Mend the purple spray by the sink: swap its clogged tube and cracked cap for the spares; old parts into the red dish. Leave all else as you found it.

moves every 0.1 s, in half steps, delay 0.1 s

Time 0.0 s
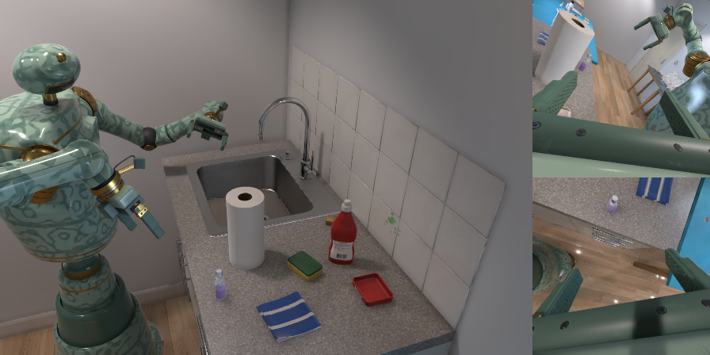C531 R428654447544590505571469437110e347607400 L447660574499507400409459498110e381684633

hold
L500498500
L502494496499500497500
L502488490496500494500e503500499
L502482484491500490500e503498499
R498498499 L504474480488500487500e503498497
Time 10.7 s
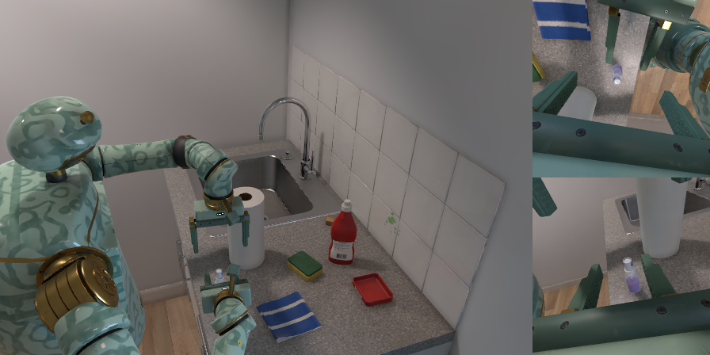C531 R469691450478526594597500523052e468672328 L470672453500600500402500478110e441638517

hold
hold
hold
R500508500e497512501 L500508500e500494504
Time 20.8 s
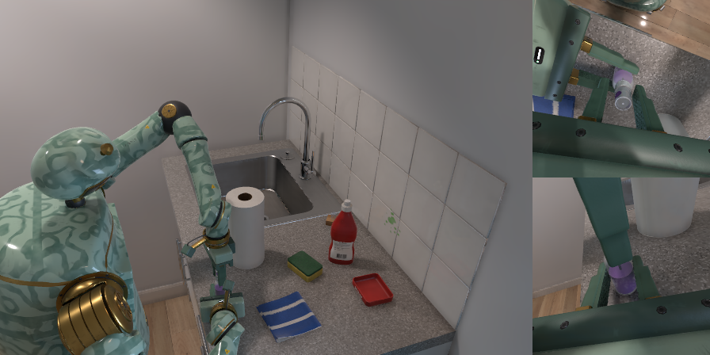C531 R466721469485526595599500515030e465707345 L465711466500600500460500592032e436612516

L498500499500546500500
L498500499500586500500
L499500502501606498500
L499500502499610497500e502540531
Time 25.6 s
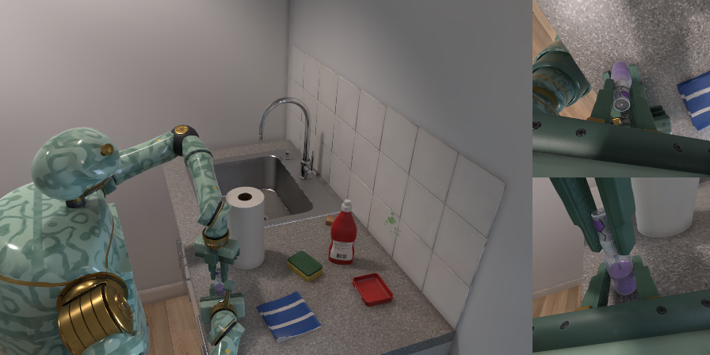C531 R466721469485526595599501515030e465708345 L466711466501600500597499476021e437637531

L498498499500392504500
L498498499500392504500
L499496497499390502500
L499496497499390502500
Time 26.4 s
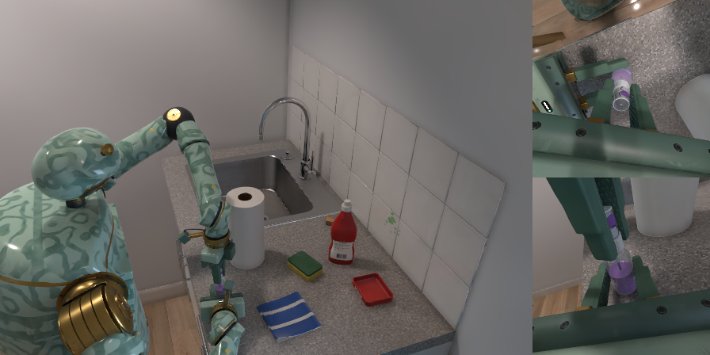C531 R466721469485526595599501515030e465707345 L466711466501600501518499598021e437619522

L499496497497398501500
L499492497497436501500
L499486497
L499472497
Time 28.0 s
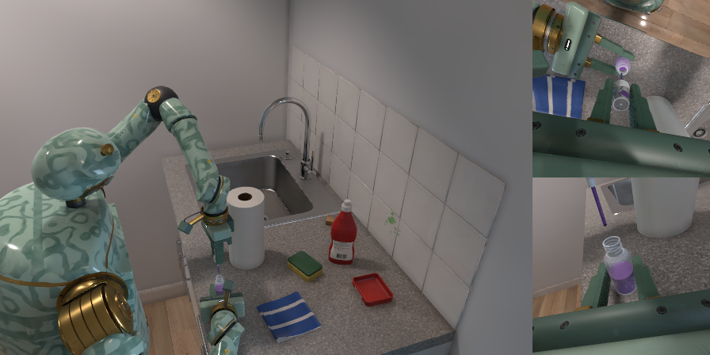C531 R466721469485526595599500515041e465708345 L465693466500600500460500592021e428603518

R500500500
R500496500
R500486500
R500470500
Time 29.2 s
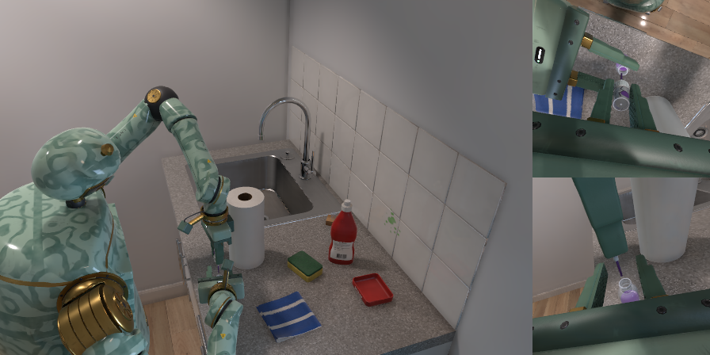C531 R467704469485526595599500515039e468706346 L465693466500600500460500592021e428603518

hold
R498500499500500500461
hold
hold
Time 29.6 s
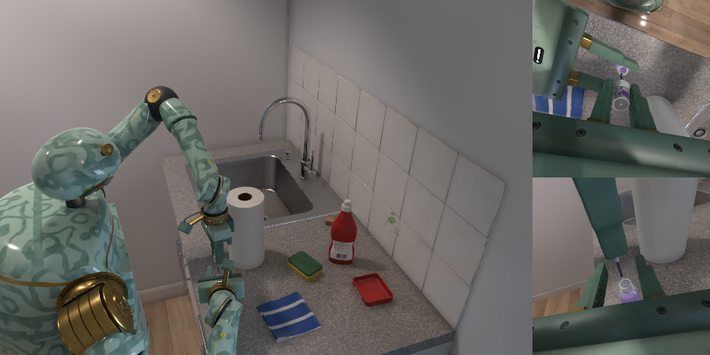C531 R466704469485526595599500515022e468706346 L465693466500600500460500592021e428603518

hold
L498498499
L498494499
L498488499
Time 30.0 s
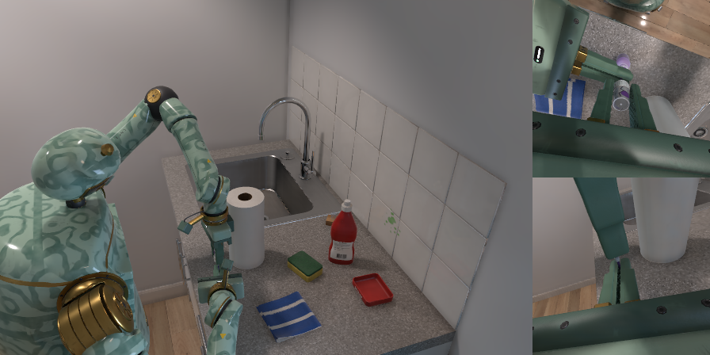C531 R466703469485526595599500515002e468706346 L465693466500600500460500592021e428603518

L498482499
R500498496 L498482499
R501498487 L500486500
R502498484 L500492500
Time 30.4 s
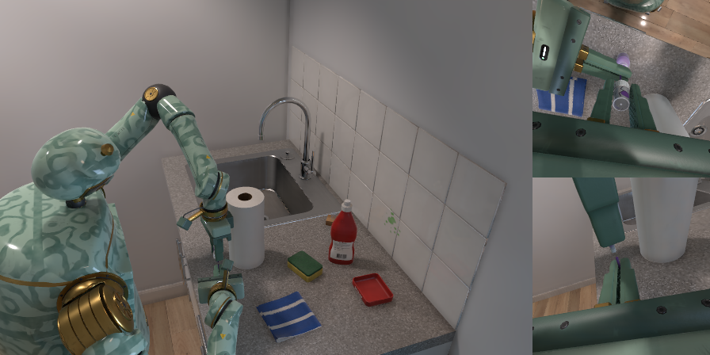C531 R466703468485526595599500515002e468705346 L465690466501600500460500592021e427602519

R502498486
R501498492
hold
hold
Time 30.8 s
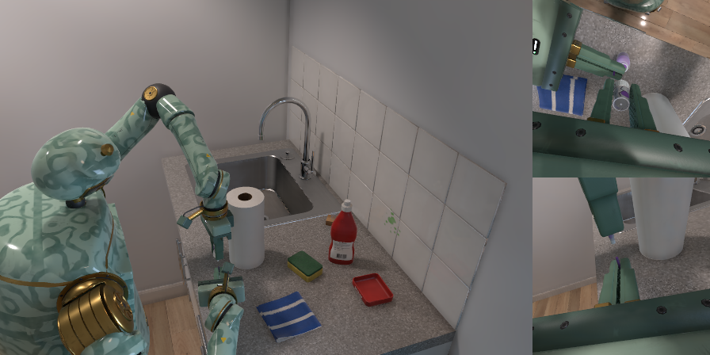C531 R467703465485526595599500515002e468704343 L465689466500600500460500592021e427601519

R499498497 L494498515500504500500
R500496496 L487496532500510500500
R500494496 L479494558500518500500
R500492496 L471494581502526501500
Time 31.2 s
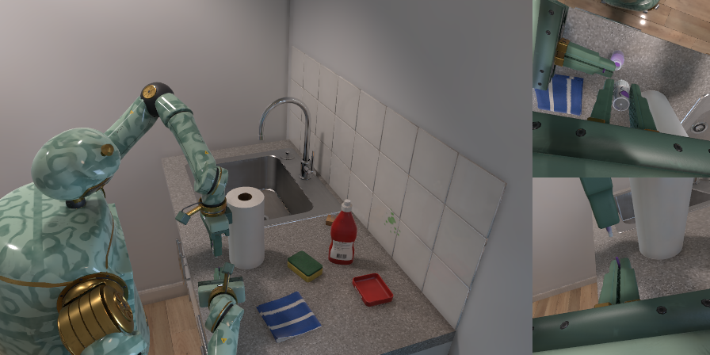C531 R467703465485526595599500515002e468703342 L464689471500600500465500594021e425602522

R500492494 L466492594502530501500
R499492491 L464492600503530499500
R500490489 L464492600503532499500
R504490491 L464492600504532502500
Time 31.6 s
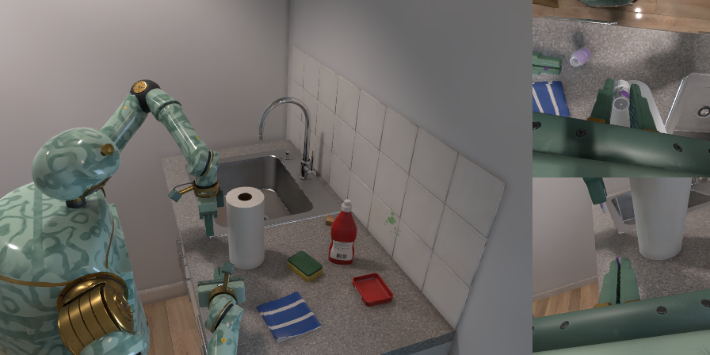C531 R467701463485526595599500515002e468702341 L457687491501600500486500599021e413605539

R514494493496500500500 L462492599504532502500
R526496493493502501500 L464490600504532502500
R542500493488506502500 L461490601504532500500
R556502495484508502500 L461490601503532499500e411536539
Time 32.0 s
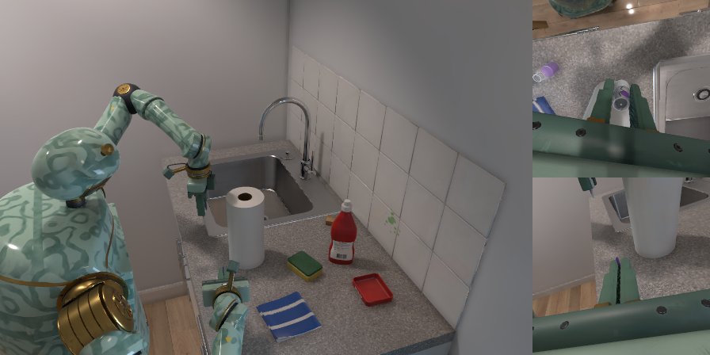C531 R471700461486529595599501514002e470700340 L450685512501600502510498599021e395613554

R562502495482508501500 L462492599502532501500e416538531
R564504496482510501500 L464492600504530502500
R566504497482510501500 L464492600504530502500
R566502497482510501500 L461490601504532500500e430560517
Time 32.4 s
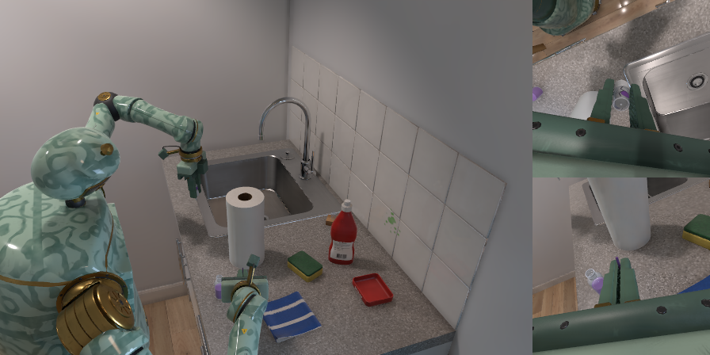C531 R485701460492541591600504507002e476695341 L442684534501600502533497594021e376622561

R565502494482510501500 L461490601504532500500e437556511
R565502494482512501500 L461490601504532502500e448546505
R567502495483512500500 L462490599504532502500
R567502495485512500500 L463490602504532502500
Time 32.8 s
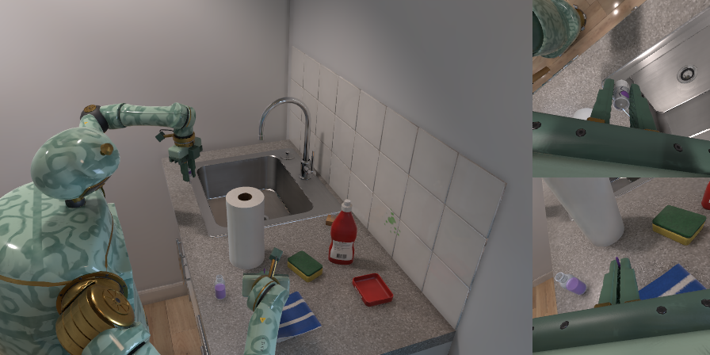C531 R499701459498552585600506499002e481690344 L434681555502600503554496584021e362634564

R567502495485512500500 L463490602504532500500
R567504495483514500500 L462490599504530500500
R571506496483514500500 L467492588504526500500
R578508499481516499500 L473494571504522502500
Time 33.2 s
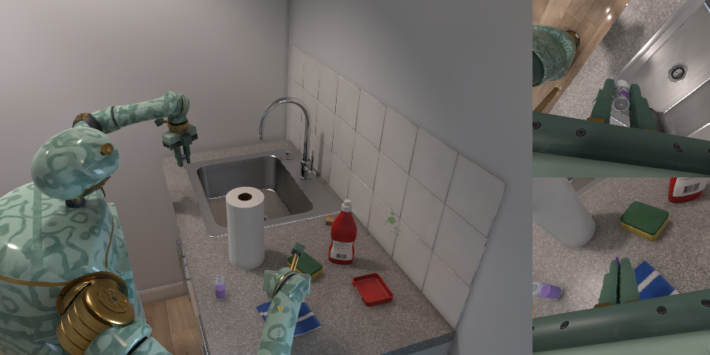C531 R514702458505562578599506489002e487685349 L426680576502600504572496570021e355641563

R590514502479518498500 L484494545504514502500
R597518505477520497500 L493496523
R604522505478522495500 L497496507503502499500
R607522507479524494500
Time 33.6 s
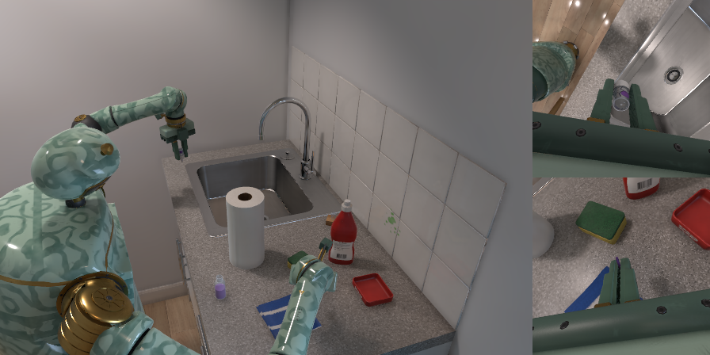C531 R534705458515573567597503475002e492680358 L423679585502600506577495563021e354642563

R608522509479526494500
R607522509479526494500 L500500500
R605520508480524492500
R597518507482522491500
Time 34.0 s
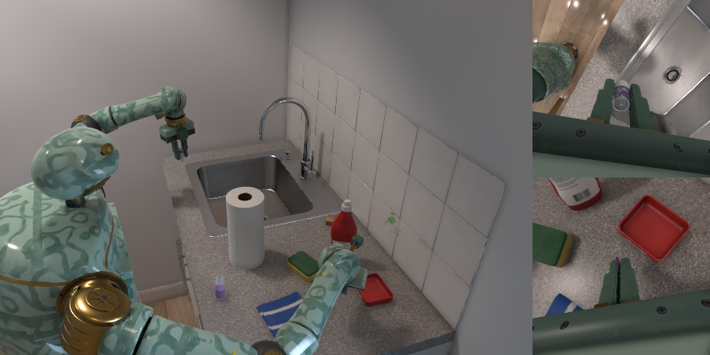C531 R557711460527581551591495459002e498674373 L423679585502600506578494563021e353642563

R571512505488518493500
R547508502492512493500
R522504500495506496500
R506500500
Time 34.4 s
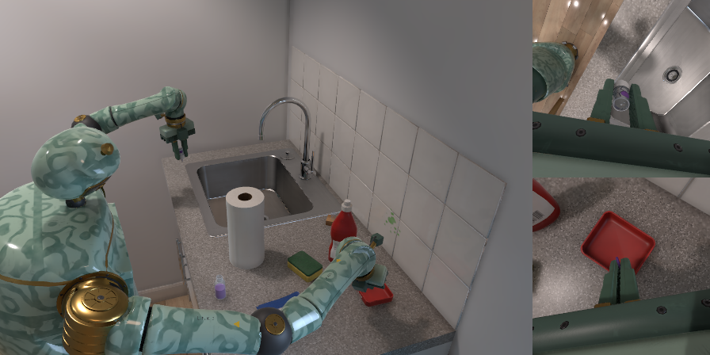C531 R570714461535584541586488450002e498669388 L423679585502600506578494563021e353642563

hold
hold
R501508498501502498500
R503518497
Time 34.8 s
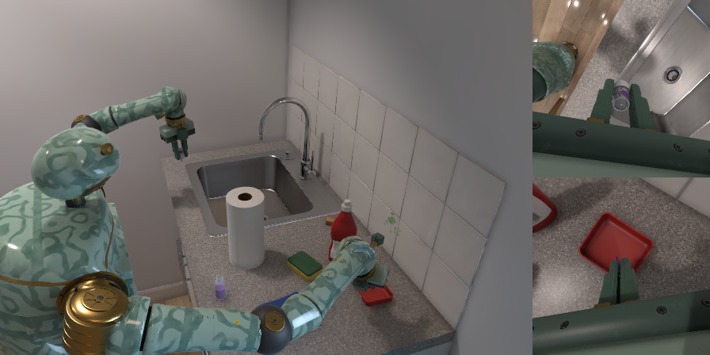C531 R571714461536584540585488449002e498669389 L423679585502600506578494563021e353642563

R507528499500504500500
R510534502
R511532509
R513526512
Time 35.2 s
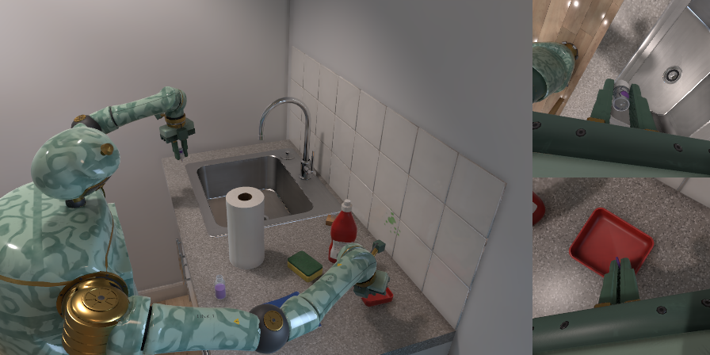C531 R572720461537584539584488447002e497671392 L423679585502600506578494563021e353642563

R509516510
R505510504500500500512
R504504502
hold
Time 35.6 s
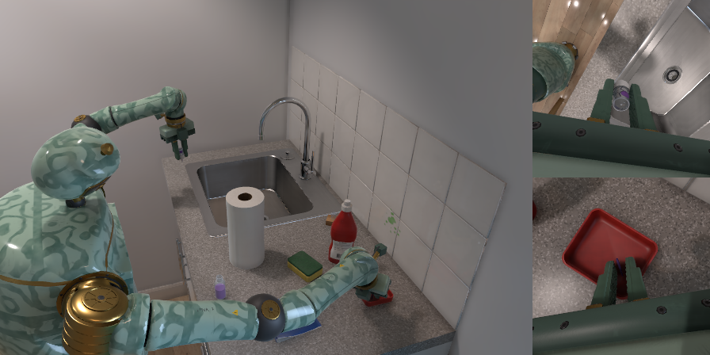C531 R574724463537584539584488448014e496671398 L423679585502600506578494563021e353642563

hold
R498496499 L496500498
R493486495 L485504494
R489472491 L473510487
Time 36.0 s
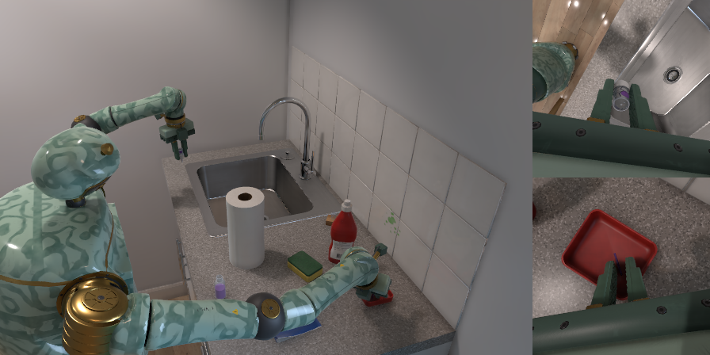C531 R574724463537584539584488447014e496670399 L422679585502600506578494563021e353642563

R474456489502498501500 L460516482
R455446493503492503520 L453520479
R430452502506484507500 L464514483
R412462516509478510500 L480506490
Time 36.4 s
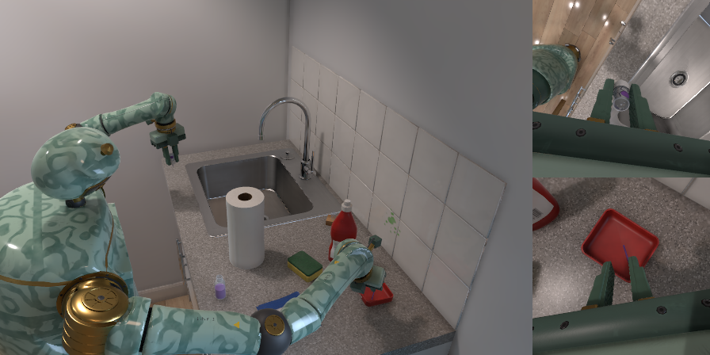C531 R567714461534584542586489450033e498670388 L414683581503600507578494563021e346649561

R400472524511476511500 L493502497
R394478528513474512519 L498502499
R391482529514472512500e490528470 L498500499
R391488529515472510500
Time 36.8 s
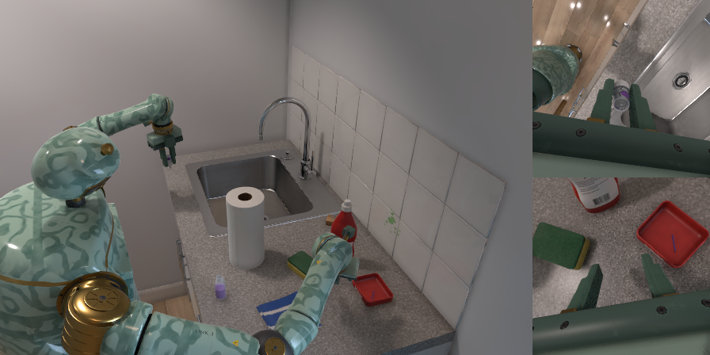C531 R546708467521582554594499466053e498672377 L413683580502600506578494563021e344651560

R390498531518472509500
R390504531519472508500
R394506528519472508500
R401504525517476507500
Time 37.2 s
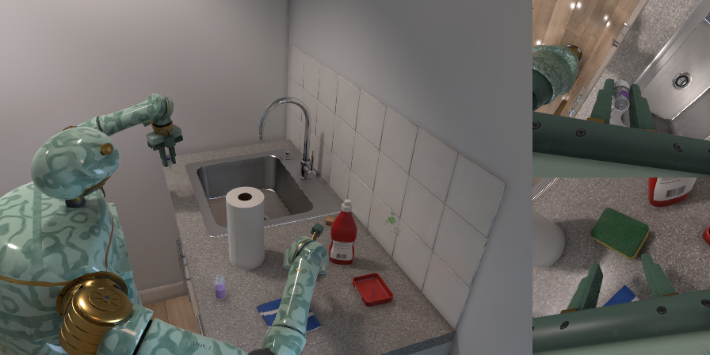C531 R523708474505575566599507486053e495680372 L412683580502600506578494563021e344651560

R425504519514482503500
R451504515510488502500
R475500507506494502500
hold
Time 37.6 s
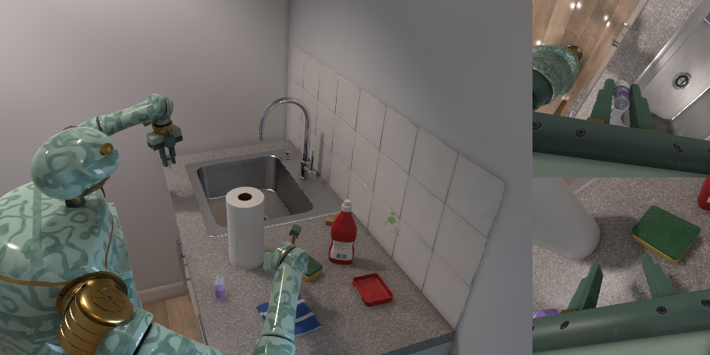C531 R509708478495569572600509498053e492686371 L412683580502600506578494563021e344651560

hold
hold
B500500498
B499503492
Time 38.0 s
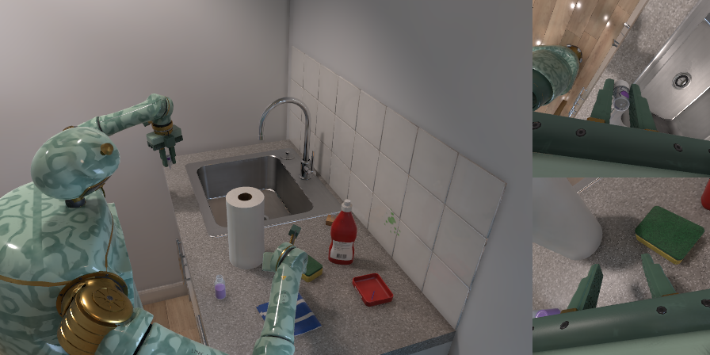C531 R509708478495569572599510498053e492686370 L413683580502600506578494563021e344651560

B497507483
B496510474
B495513465
B494516457
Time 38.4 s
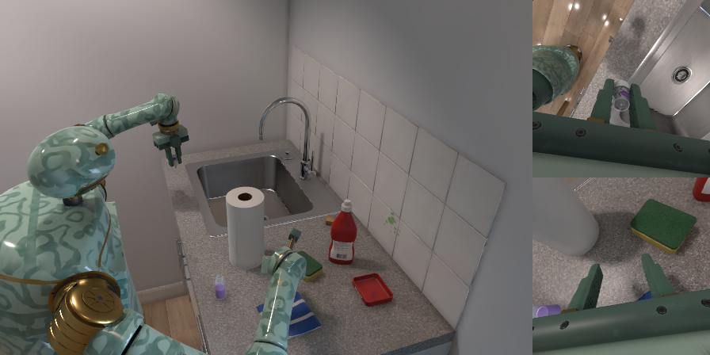C531 R509708472499569573599510492053e488686367 L419683581503600506581494558021e348651564

B493519449
B492522442
B491525436
B490527431
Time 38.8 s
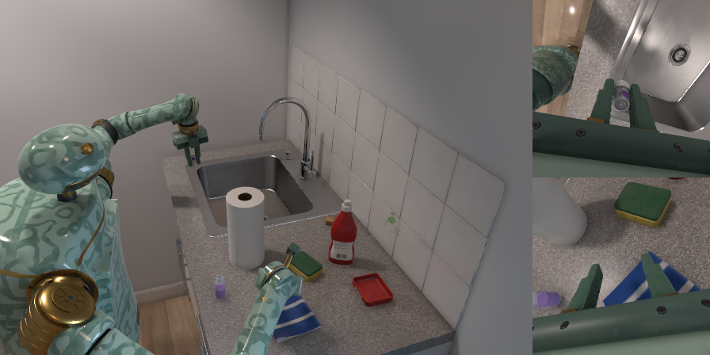C531 R509708459511569572597510476053e472686359 L437683580503600506589494544021e363651574

B490528426
R498500499 B490530422
B490531419
B489532417
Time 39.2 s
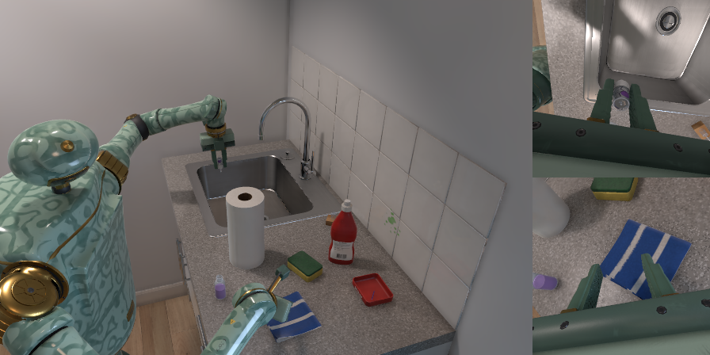C531 R504708440526569568589510455053e447686351 L462683574505600505597494523021e387651585

B489532417
B489532418
B490531419
B490530422
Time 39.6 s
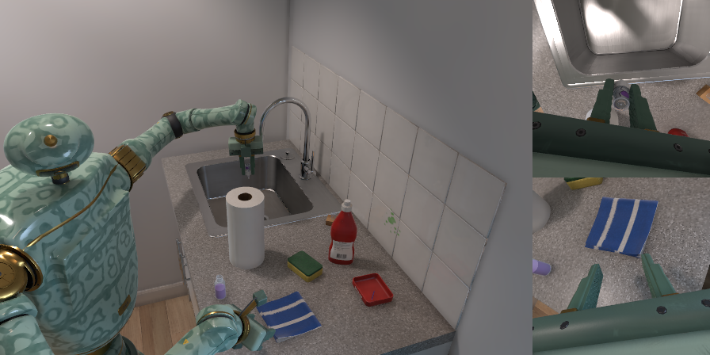C531 R494708421542569559575510435053e417686349 L486683562506600504600495498021e417651590

B490529426
B490527430
B491525435
B492522441
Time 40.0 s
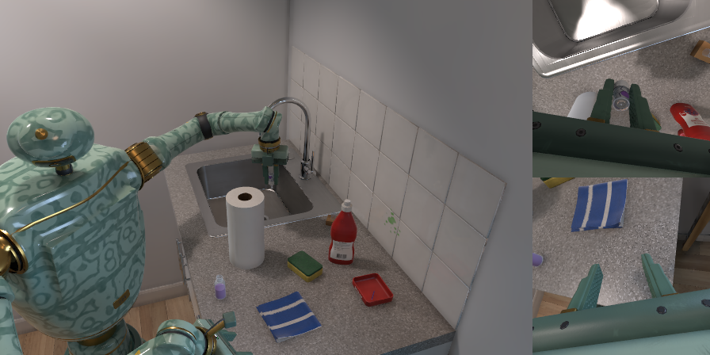C531 R482708407554569548559510420053e390686354 L505683546506600502597495477021e444651589

B493519449
B494517456
B495514464
B496510473
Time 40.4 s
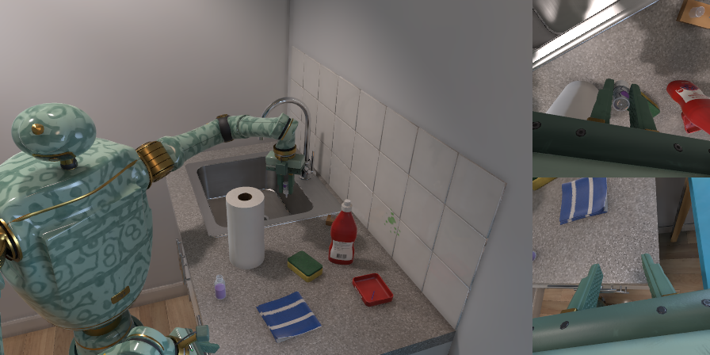C531 R472708399561569540547510412053e372686361 L515683533506600501593494463021e463651584

B497507482
B499503491
hold
hold
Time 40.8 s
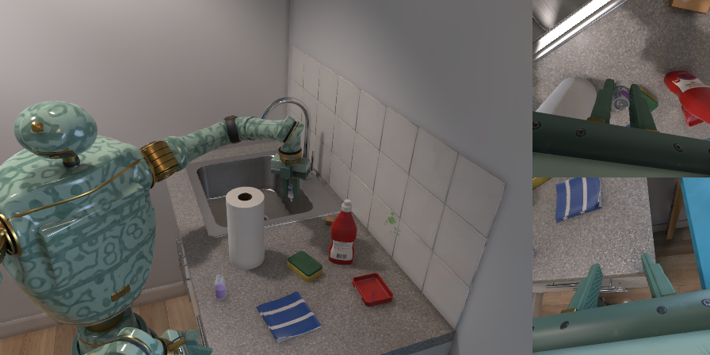C531 R469708396562569537543510410053e366686364 L518683529507600501591494458021e470651581

hold
hold
R496500516501498498500 L512502503
R492504531504494495500 L530504506
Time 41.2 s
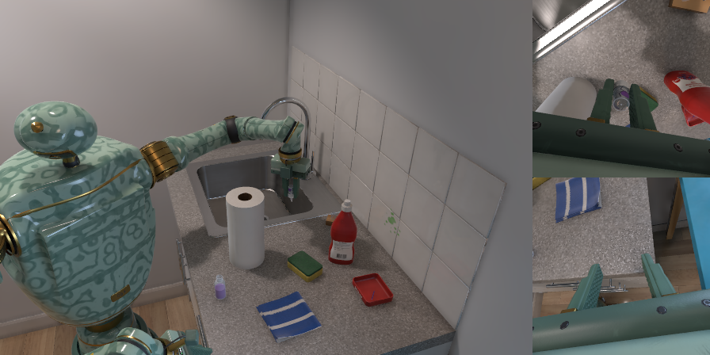C531 R469708397562569537543510410053e366686364 L518683529507600501591494458021e470651581

R486508557508488490500 L554508511
R481510579512484486500 L572514514501502498500
R480512593514482482500 L584516517
R478512597514482482500 L589516521499502497500
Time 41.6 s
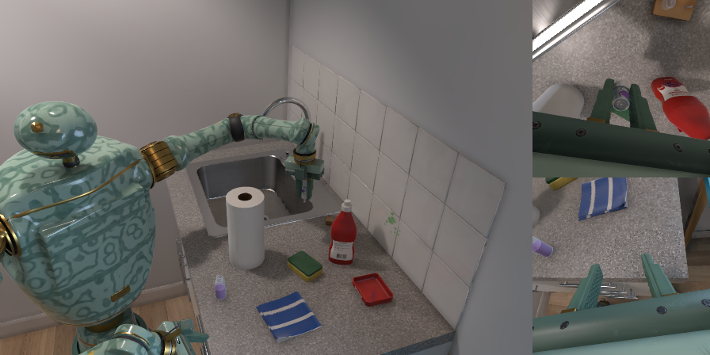C531 R466710410564561547552511415053e364691366 L531686531505600501590496457021e473647578

R477510599513482479500 L587518525
R479508599513482479500 L582520531
R482506598512482477500 L577524538
R482504598510482476500 L575526543502500496500
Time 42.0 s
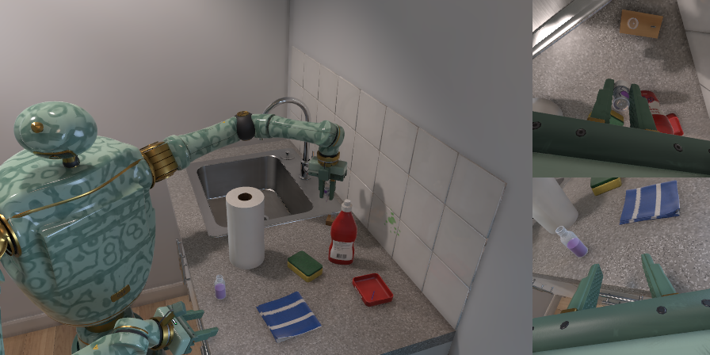C531 R462713432565546560564510424053e361701373 L549690536505600501590496457021e480642569

R482504596510484476500 L570528546
R483504590510486476500 L566528544502500496500
R485502574510490480500 L552530536
R490500552508494486500 L538534524502500496500
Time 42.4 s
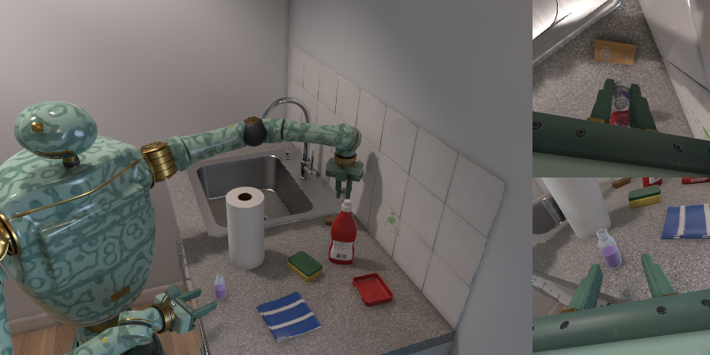C531 R459714452564531570573502432053e360710382 L563697545505600501590496456021e488641557

R493502527503496493500 L521538513
L507538503
L500528500
L498518499
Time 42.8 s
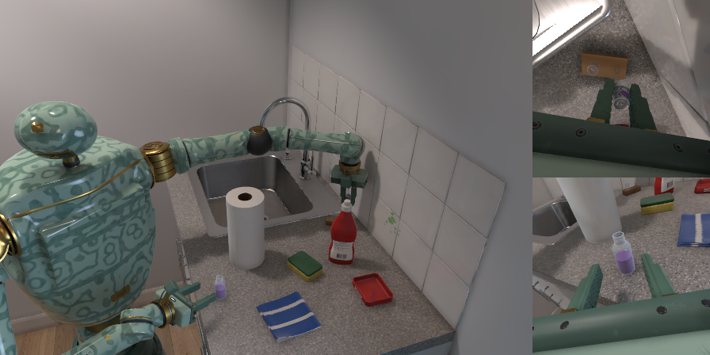C531 R458714457564526572575500434053e359713386 L567705547506600501590495456021e491646550

hold
hold
hold
hold
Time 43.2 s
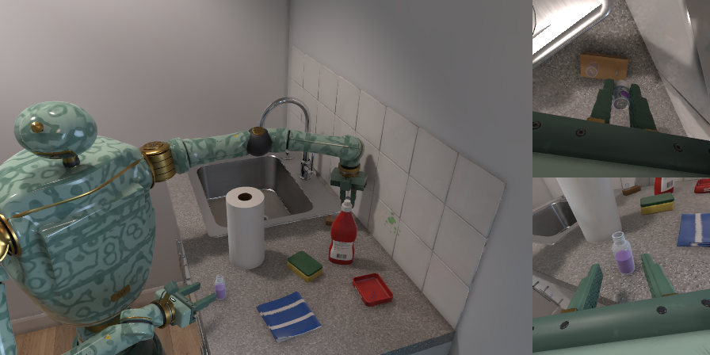C531 R458714456564526572575500434053e359713386 L567706547506600501590495456021e491647550

hold
R505504509500498500500 L497504501
R513510516500496500500 L495506502
R524518525500494500500 L494510504e496494509
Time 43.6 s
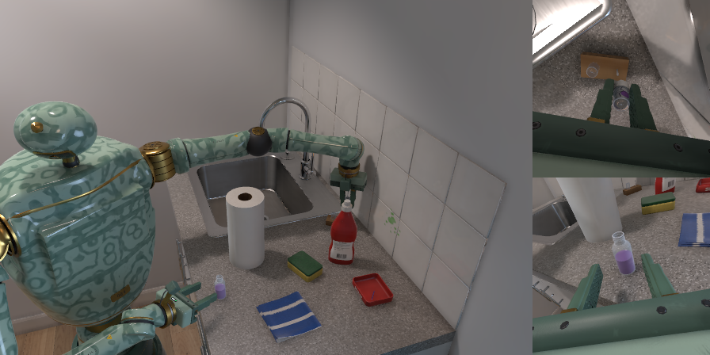C531 R459715458563526573575500434053e360713387 L567707547506600501590495456021e491647550

R531522534500492500500 L494512504
R531520536 L497512503
R526516532 L497510501
R518512525 L497506501
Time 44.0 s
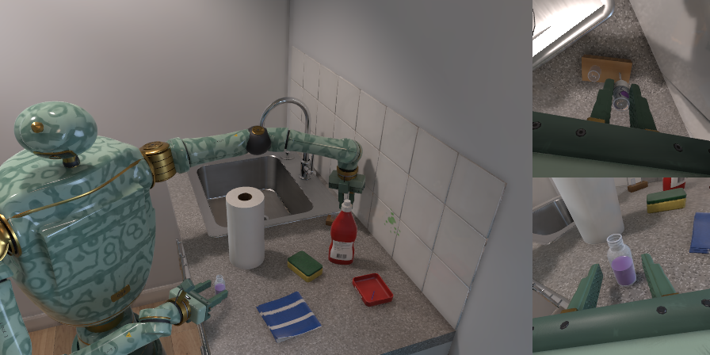C531 R465720464560526576578501438053e367713391 L566710548506600501590495456021e490646552

R511508515
L498504499
L500508500
R500498500 L500510500
